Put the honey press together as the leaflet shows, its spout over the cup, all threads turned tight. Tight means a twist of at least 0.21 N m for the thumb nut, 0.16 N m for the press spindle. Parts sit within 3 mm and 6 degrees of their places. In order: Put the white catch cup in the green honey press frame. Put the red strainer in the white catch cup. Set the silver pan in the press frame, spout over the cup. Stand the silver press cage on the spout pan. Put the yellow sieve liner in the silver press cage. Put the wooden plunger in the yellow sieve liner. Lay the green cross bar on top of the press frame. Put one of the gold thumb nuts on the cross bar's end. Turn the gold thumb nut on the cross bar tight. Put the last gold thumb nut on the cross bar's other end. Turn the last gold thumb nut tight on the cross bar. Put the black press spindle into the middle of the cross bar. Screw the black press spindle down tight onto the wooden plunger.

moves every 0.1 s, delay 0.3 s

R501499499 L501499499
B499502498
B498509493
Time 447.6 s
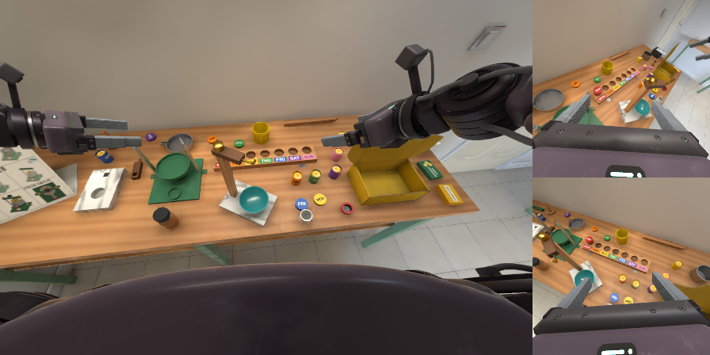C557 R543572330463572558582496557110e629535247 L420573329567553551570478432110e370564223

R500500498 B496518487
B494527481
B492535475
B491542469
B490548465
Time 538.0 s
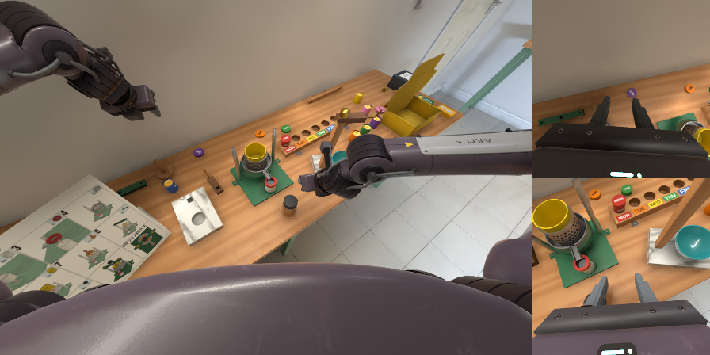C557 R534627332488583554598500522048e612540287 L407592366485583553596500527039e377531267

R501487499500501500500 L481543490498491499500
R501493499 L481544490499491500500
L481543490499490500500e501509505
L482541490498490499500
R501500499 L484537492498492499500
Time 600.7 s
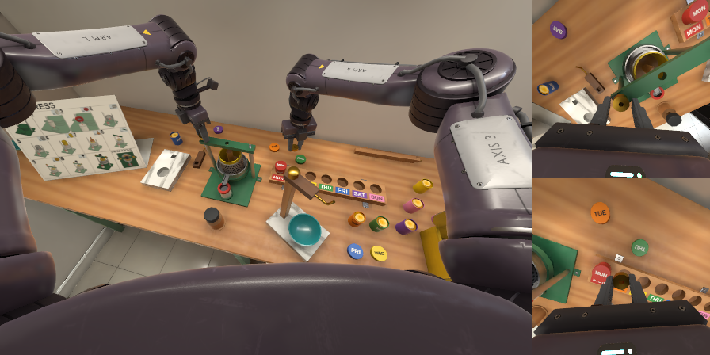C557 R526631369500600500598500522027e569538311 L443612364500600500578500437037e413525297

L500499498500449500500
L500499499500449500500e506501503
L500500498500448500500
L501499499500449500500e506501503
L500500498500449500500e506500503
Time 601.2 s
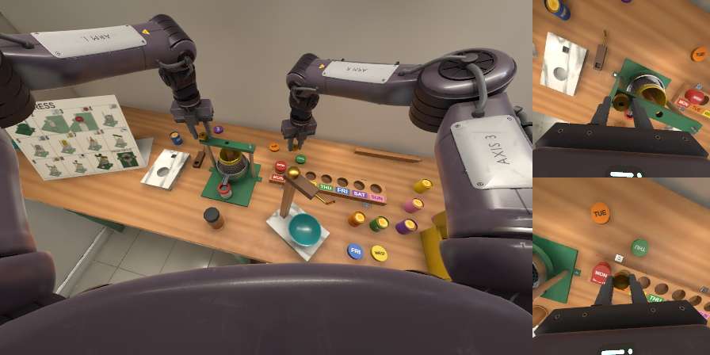C557 R526631369500600500598500522027e569537311 L443611364500600500596500530037e413525297

L501498498501449500500e505501503
L500499498500449500500e504504503
L500499498500449500500e505503503
L501500498500448500500e505500502
L501500498500448500500
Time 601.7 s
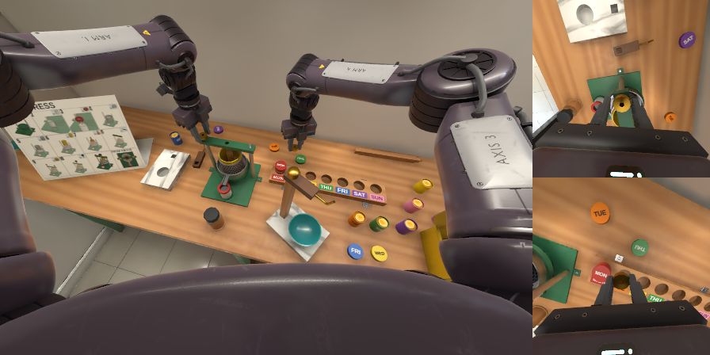C557 R526631369500600500598500522027e569538311 L443611364500600500529500596037e413525297

L500499499500449500500e504502502
L500499498500449500500e505501502
L501498498501449500500e504500502
L500500498500449500500
L500499499500449500500e505502503
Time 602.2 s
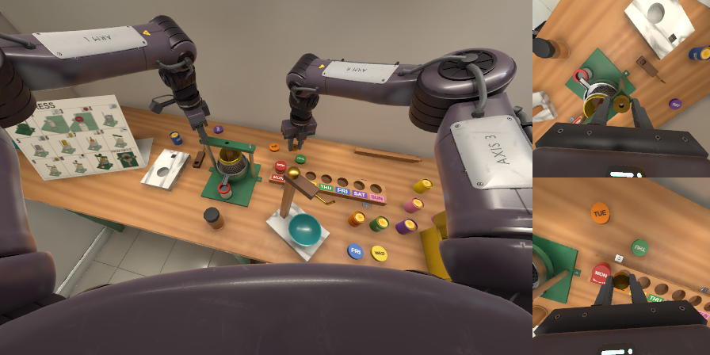C557 R526631369500600500598500522027e569537311 L443611364500600500436500577037e413524297

L500500498500448500500e506499502
L501499498500448500500e505500502
L500499498500460500500
L500499499501482500500
L500500498500496500500
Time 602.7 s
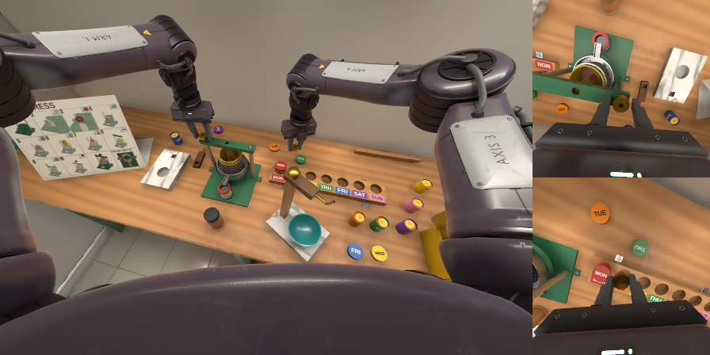C557 R526631369500600500598500522027e569538311 L443612364500600500401500489037e413525297

hold
L501499498500500500463
hold
hold
hold
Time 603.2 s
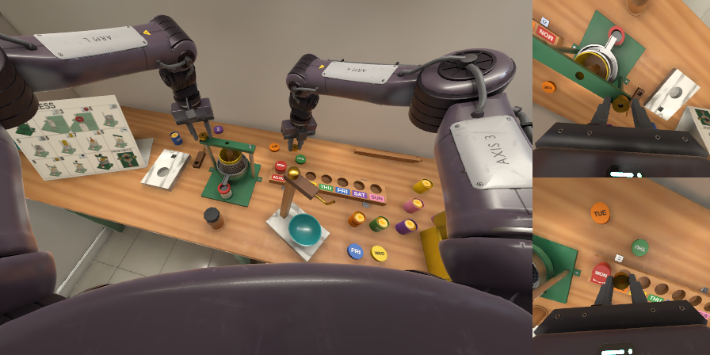C557 R526631369500600500598500522027e569538311 L443612364500600500404500473037e413525298

hold
hold
L500499499500512500500
L500499499500534500500
L500499499500548500500e509491500
L500499499500552500500
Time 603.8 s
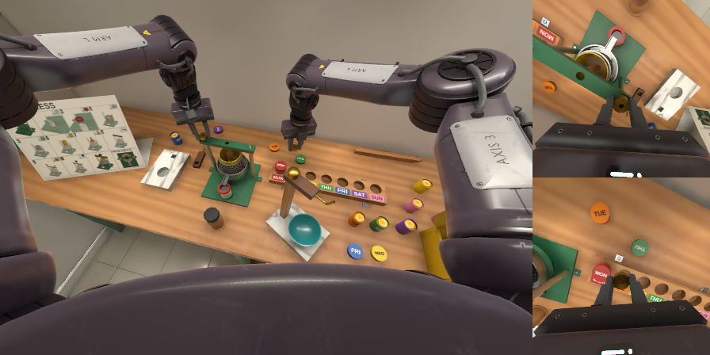C557 R526631369500600500598500522027e569538311 L443612364500600500403500476027e413525298

L500499499500552500500
L500499498500552500500
L501499498500553500500
L501499498500553500500e505502503
L501499498500552500500e502507504
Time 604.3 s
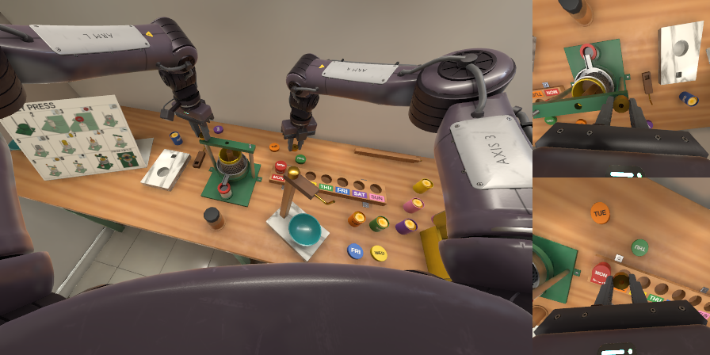C557 R526631369500600500598500522027e569538311 L443612364500600500421500561027e415520297

L501499498500552500500
L501499498500553500500e505502503
L501499497500553500500e503506504
L501499497500552500500
L501499497500552500500e505503504
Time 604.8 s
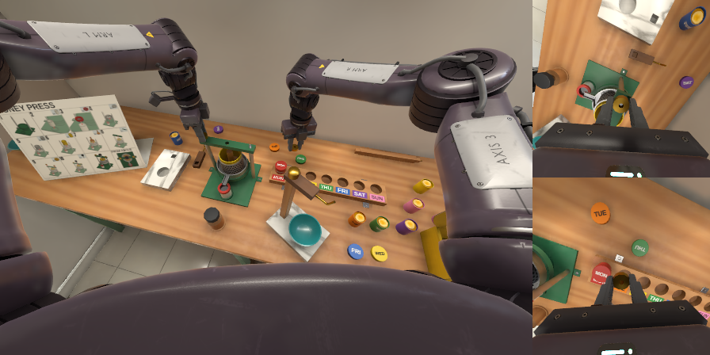C557 R526631369500600500598500522027e569537311 L443612364500600500510500600027e416519296

L501499497500552501500
L501499497500552500500e505502503
L501499496500553500500e503506504
L501499496500553500500e504504504
L500499496499552500500e505503504
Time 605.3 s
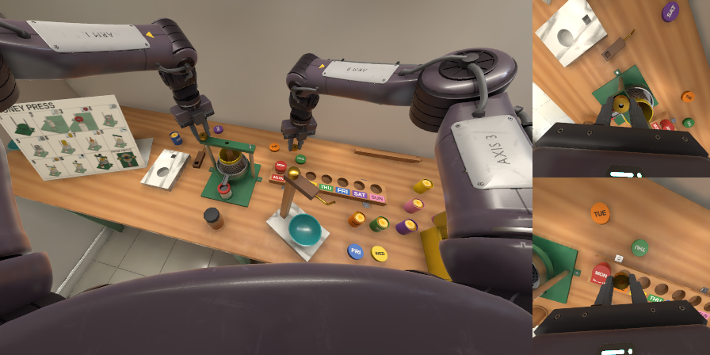C557 R526631368500600500598500522027e569537311 L443612364500600501589500545027e416519296

L500499496499552501500e505505504
L500499496500552501500e505504504
L500499496500553501500e504503503
L499499496499552501500e505504504
L499499497499552501500e506504504
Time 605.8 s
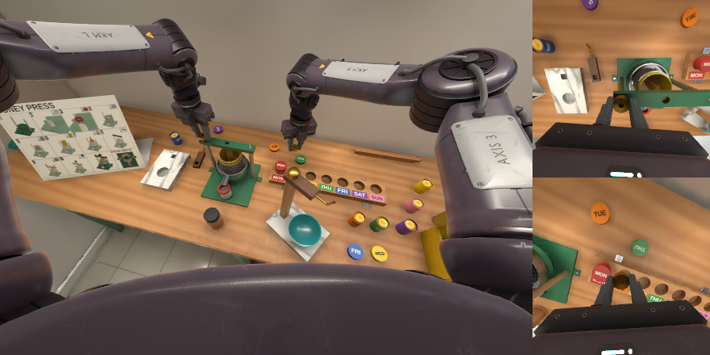C557 R526631368500600500598500522027e569537311 L443611364500600501586500449027e415519296

L499499497500552501500
L499499497500552500500
L499499497500552501500
L499499498500553501500
L499499498500541501500
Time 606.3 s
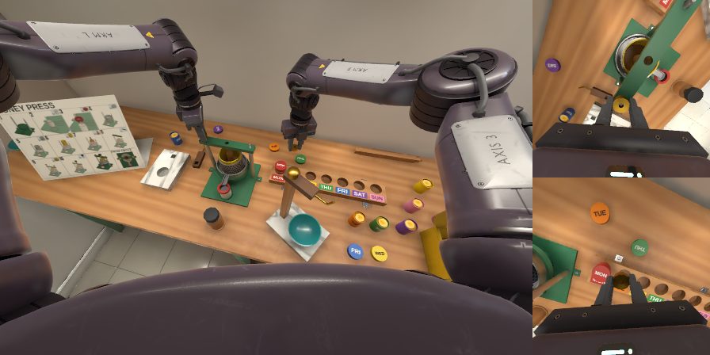C557 R526631368500600500598500522027e569537311 L443612364500600501503501400027e416518296

L499499498500519501500
hold
hold
L499499498500500500510
hold
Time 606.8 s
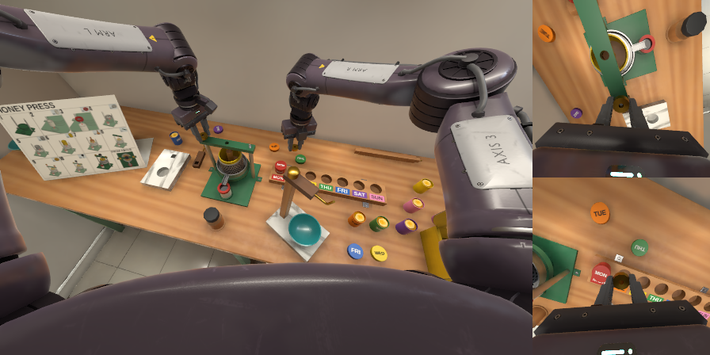C557 R526631369500600500598500522027e569537311 L443612364500600501440500420027e418514295

hold
hold
L500499498500496500500
L500500499500478500500
L501500499500459500500
L501500498500450500500
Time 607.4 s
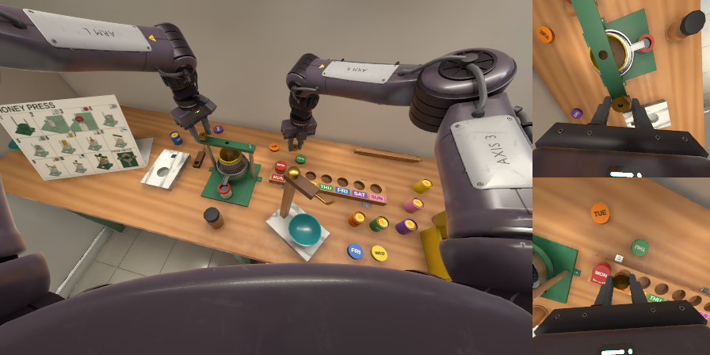C557 R526631369500600500598500522027e569537311 L443612364500600500442500419037e418514295

L500499498500449500500
L500499498500449500500
L500499498500449500500
L500499498500449500500
L500500498500449500500
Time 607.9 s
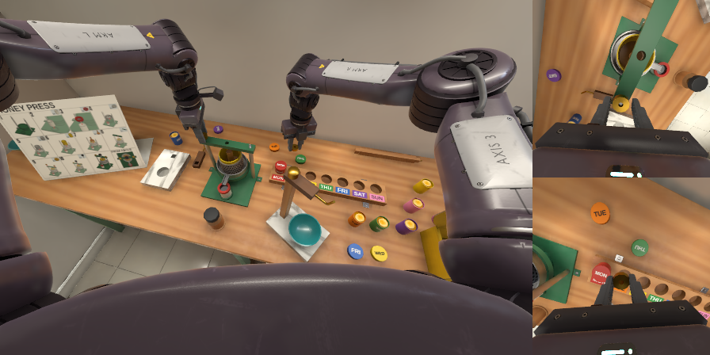C557 R526631369500600500598500522027e569537311 L443612364500600500527500404037e415520297

L501500499501449500500e502508504
L501499499501449500500
L500499498500449500500e505502503
L500499498500448500500e506500503
L501498498500448500500e505500502
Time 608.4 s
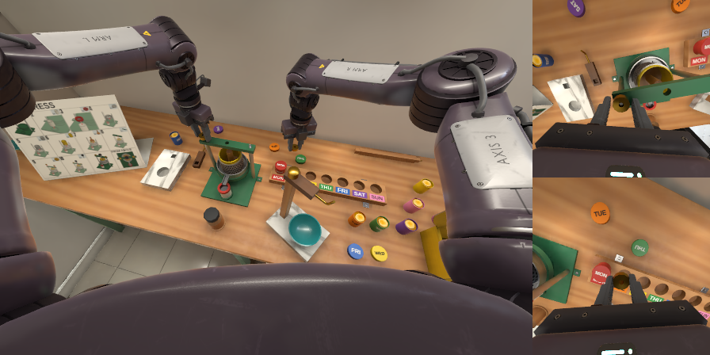C557 R526631369500600500598500522027e569537311 L443612364500600500595500468037e412525297

L501500498500449500500e505501502
L500499499500449500500e505503503
L500499498500449500500e505502503
L500500498501449500500e504502503
L500499498501449500500e504500502
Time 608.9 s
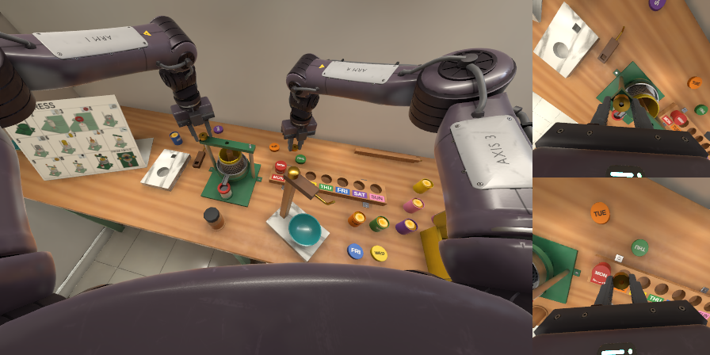C557 R526631369500600500598500522027e569538311 L443612364500600500579500562037e413525298

L500499498500449500500
L500499498500449500500e506503504
L500500498500448500500e506501503
L501499499500449500500e506501503
L501499498500449500500e504503503
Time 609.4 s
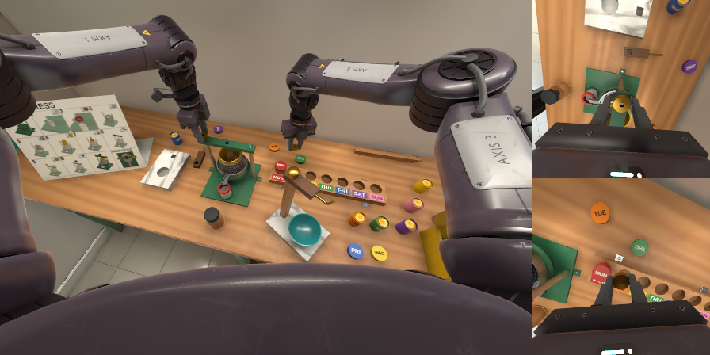C557 R526630369500600500598500522027e569537311 L443612364500600500493500600037e413525297

L501499498500448500500e504502502
L500500498500449500500e505501502
L500499499501449500500e504502502
L500499498501449500500e504502503
L500499498500452500500e504503503
